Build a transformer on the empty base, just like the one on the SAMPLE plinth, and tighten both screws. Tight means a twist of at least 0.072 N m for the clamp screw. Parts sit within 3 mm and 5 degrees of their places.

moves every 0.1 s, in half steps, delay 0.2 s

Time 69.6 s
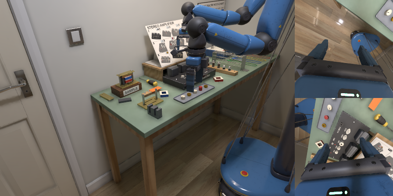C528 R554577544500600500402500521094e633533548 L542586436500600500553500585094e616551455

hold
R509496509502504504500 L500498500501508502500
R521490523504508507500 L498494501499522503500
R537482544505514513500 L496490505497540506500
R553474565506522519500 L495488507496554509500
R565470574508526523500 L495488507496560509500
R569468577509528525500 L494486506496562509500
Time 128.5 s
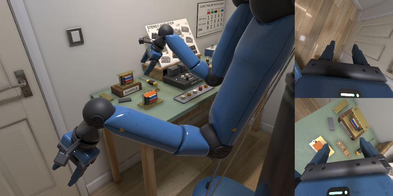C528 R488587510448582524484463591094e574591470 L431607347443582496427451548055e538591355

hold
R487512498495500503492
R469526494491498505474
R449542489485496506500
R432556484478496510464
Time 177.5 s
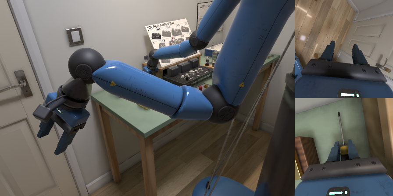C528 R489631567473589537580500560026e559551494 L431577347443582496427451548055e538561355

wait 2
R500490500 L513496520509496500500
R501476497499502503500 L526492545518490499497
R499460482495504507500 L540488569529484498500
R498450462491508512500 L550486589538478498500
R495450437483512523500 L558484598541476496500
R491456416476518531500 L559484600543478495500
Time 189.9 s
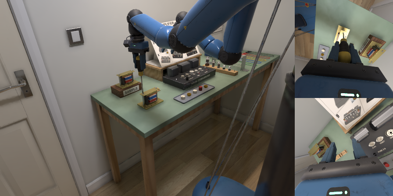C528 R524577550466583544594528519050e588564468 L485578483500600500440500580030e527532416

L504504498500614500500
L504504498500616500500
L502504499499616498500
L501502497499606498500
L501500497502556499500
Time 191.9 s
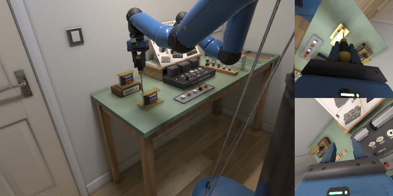C528 R524577550466583544594528519050e588564468 L484576483500600500403500523030e526532416

L501498497500392500500
L501498497500394500500
L503500496500394500500
L503498496500394500500
L501498497502394499500
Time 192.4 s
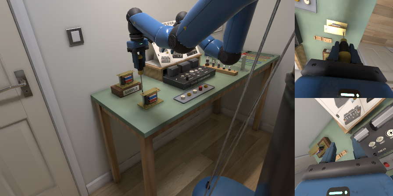C528 R524577550466583544594528519050e588564468 L484576482500600500431500428030e526532416

L501498497502394499500
L504500498500394500500
L504500500500392500500
L504502500500392500500
L502502499500400500500
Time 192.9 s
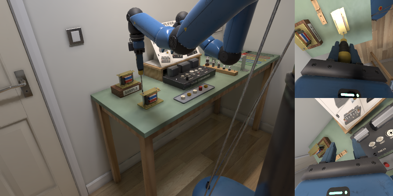C528 R524577550466583544594528519050e588564468 L485576482500600500536500407030e527533415

L502504499500428500500
L502506499500460500500
L500508500500484500500
L500506500500496500500
hold
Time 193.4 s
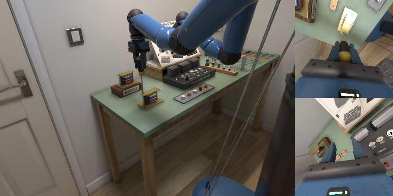C528 R524577550466583544594528519050e588564468 L485578482500600500581500441030e527533415

L502504499
L500504500500500500500
hold
L499504498500508500500
L499504498500550500500
L497504499500592500500
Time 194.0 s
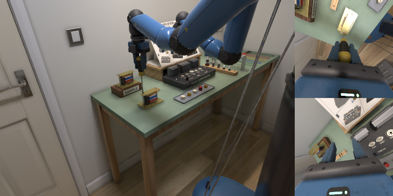C528 R524577550466583544594528519050e588564468 L485578482500600500581500442030e527533415

L497504499500612500500
L497504499500616500500
L496504502500616500500
L496504502498616501500
L499504503500616500500
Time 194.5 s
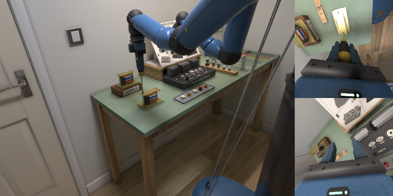C528 R524577550466583544594528519050e588564468 L485578481500600500504500400030e527533415

L499504503500616500500
L499504503500616500500
L499504503500616500500
L499504503500616500500
L501504502500616500500
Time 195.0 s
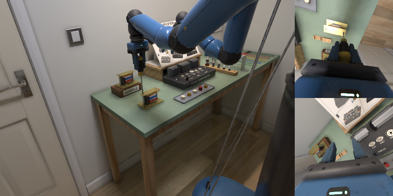C528 R524577550466583544594528519050e588564468 L484578482500600500419500442030e526532416

L501504502500616500500
L502504504500616500500
L503504501500616500500
L503504501500616500500
L503504501500616500500
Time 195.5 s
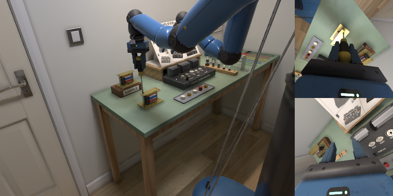C528 R524577550466583544594528519050e588564468 L484578483500600499417500556030e527532416

L503504501500616500500
L504504498500616500500
L504504498502616499500
L501504497500616500500
L501502497499606498500
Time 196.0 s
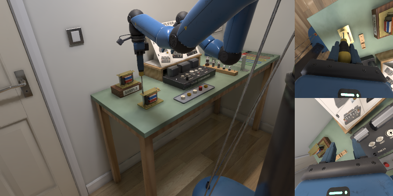C528 R524577550466583544594528519050e588564468 L485578483499600500501500600030e527532416

L501500497500558500500
L500496500500506500500
L500492500500480500500
L500488500500466500500
L500492500500436500500
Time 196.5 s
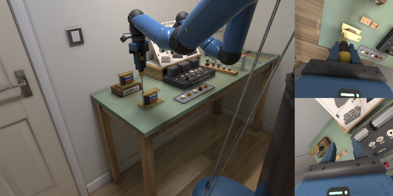C528 R524577550466583544594528519050e588564468 L485578482500600500561500579030e527533416

L499494503500408500500
L498498501500396500500
L498498501500394500500
L498498501500394500500
L498498501500394500500
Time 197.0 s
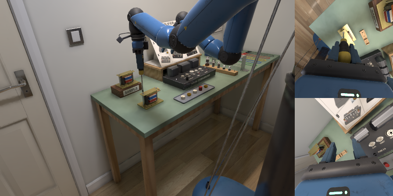C528 R524577550466583544594528519050e588564468 L485576483500600500499500600030e527532416

L497500499500394500500
L497500499500394500500
L499498498500394500500
L499498498500392500500
L498500496500392500500
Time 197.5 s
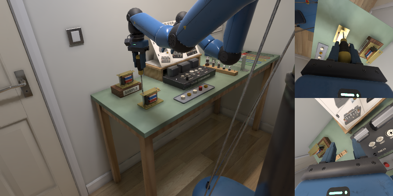C528 R524577550466583544594528519050e588564468 L484577483500600500409500542030e526532416

L498498496500394500500
L501498497500394500500
L501500497500394500500
L503500496500394500500
L503498496501392502500
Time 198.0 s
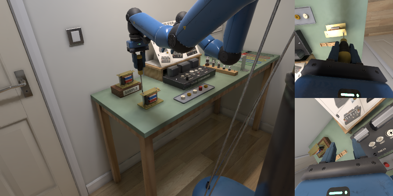C528 R524577550466583544594528519050e588564468 L484576482500600500412500453030e526532416

L502498499501392502500
L502498499502394499500
L504500498502394499500
L504500498500394500500
L504500498500394500500
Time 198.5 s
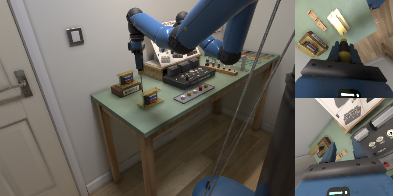C528 R524577550466583544594528519050e588564468 L484576482500600500495500400030e527533415

L502502499500398500500
L503506501500428500500
L501506502500460500500
L500506500500482500500
L499506498
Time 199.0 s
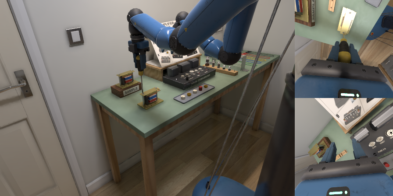C528 R524577550466583544594528519050e588564468 L485577482500600500576500435030e527533415

hold
hold
hold
L500504500500550500500
L497504499498598501500
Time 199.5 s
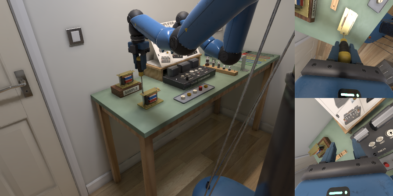C528 R524577550466583544594528519050e588564468 L485578482500600500581500442030e527534415

L497504499498614501500
L497504499500616500500
L496504500500616500500
L496504502500616500500
L496504502500616500500
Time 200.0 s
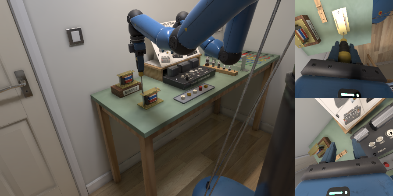C528 R524577550466583544594528519050e588564468 L485578482500600500504500400030e527533415

L499504503501616502500
L499504503501616502500
L499504503501616502500
L499504503500616500500
L500504504500616500500
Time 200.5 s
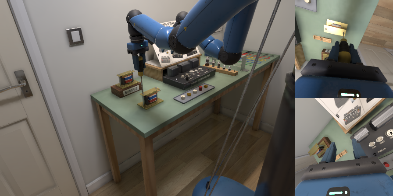C528 R524577550466583544594528519050e588564468 L484578482500600500413500451030e526532415

L502504504501616502500
L502504504501616502500
L501504502500616500500
L501504502500616500500
L503504501502616499500
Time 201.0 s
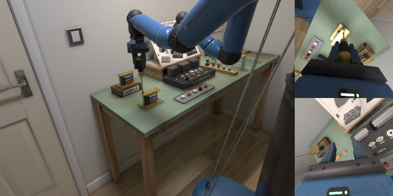C528 R524577550466583544594528519050e588564468 L484578483500600499417500555030e526532416

L503504501503616501500
L504504498503616501500
L502504499500616500500
L502504499500616500500
L502502499500606500500
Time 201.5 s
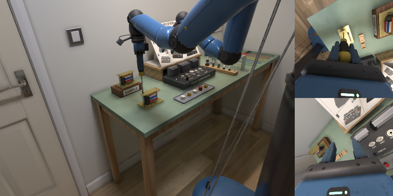C528 R524577550466583544594528519050e588564468 L485578483500600500501500600030e527533416

L502500499500558500500
L500496500500506500500
L500492500502480499500
L500488500502466499500
L500492500500438500500
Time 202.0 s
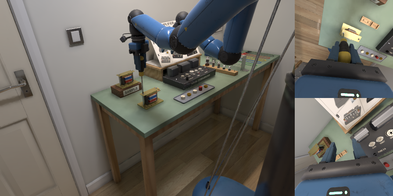C528 R524577550466583544594528519050e588564468 L485578483499600500562501578030e527533416

L498496501500408500500
L498498501500396500500
L498498501500394500500
L498498501500394500500
L498498501500394500500
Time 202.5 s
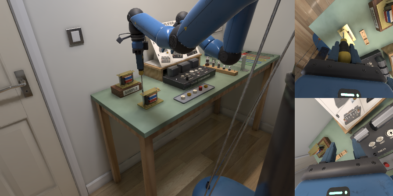C528 R524577550466583544594528519050e588564468 L485577483500600500499500600030e527532416

L497498499500394500500
L497500499500394500500
L499500498500394500500
L499498498500392500500
L499498498502392499500
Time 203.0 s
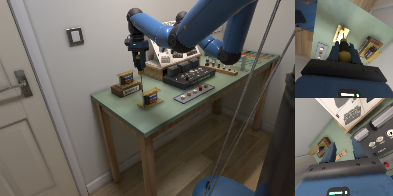C528 R524577550466583544594528519050e588564468 L484577483500600500409500542030e526532416

L498498496502394499500
L500500496500394500500
L501500497500394500500
L504498498500394500500
L503498496500392500500
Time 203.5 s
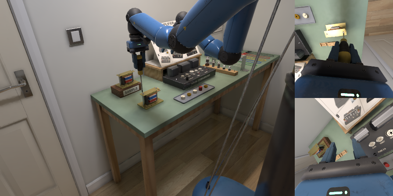C528 R524577550466583544594528519050e588564468 L484577482500600500417500444030e526532416

L501500497500394500500
L501500497502394499500
L504498498502392499500
L504498498500394500500
L504500500500394500500
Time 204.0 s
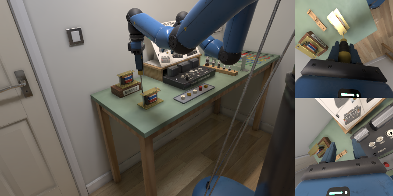C528 R524577550466583544594528519050e588564468 L484577482500600500495500400030e527533415

L503504501500398500500
L503506501500428500500
L502506499500460500500
L500506500500484500500
L500506500500496500500
